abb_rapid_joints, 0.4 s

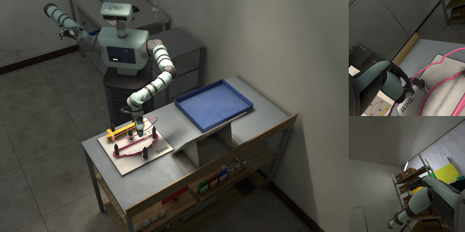R joints 26 133 24 141 -164 66 -23, 407 -180 1411, 80 60 -6, 54 -67 51, 81, tips 13 -10 103, 18 89 104, 3 90 105. L joints 90 49 -80 69 -141 85 -127, 671 240 990, -2 -6 -100, -85 -53 5, 0, tips 15 -32 90, 16 -44 91, 5 -37 53. Torso joints 251. Base. Camera 1881 590 2349, -71 -9 -69, -14 99 2
T_ROB_R: MoveAbsJ [25.5,133.1,23.9,140.5,-163.8,66.3,-23.4], vmax, fine, tool0;
T_ROB_R: g_MoveTo 80.6;
T_ROB_R: Set_thumb [12.6,-10.3,103.3];
T_ROB_R: Set_index [17.8,89.0,104.3];
T_ROB_R: Set_middle [3.4,89.6,105.3];
T_ROB_L: MoveAbsJ [90.4,49.4,-79.8,69.0,-141.4,85.4,-126.9], vmax, fine, tool0;
T_ROB_L: g_MoveTo 0.0;
T_ROB_L: Set_thumb [15.0,-31.8,90.2];
T_ROB_L: Set_index [15.9,-43.9,91.2];
T_ROB_L: Set_middle [5.2,-37.3,53.4];
Set_torso [251.3];
Set_base [0.0,0.0,0.0];

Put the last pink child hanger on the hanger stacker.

T_ROB_R: MoveAbsJ [25.6,133.0,23.9,140.6,-163.8,66.3,-23.4], vmax, fine, tool0;
T_ROB_L: MoveAbsJ [90.7,46.2,-79.7,63.9,-141.0,84.2,-127.7], vmax, fine, tool0;
T_ROB_L: Set_thumb [15.6,-37.4,87.3];
T_ROB_L: Set_index [16.9,-39.0,88.2];
T_ROB_L: Set_middle [5.2,-37.4,53.8];
Set_base [0.0,-0.1,0.0];
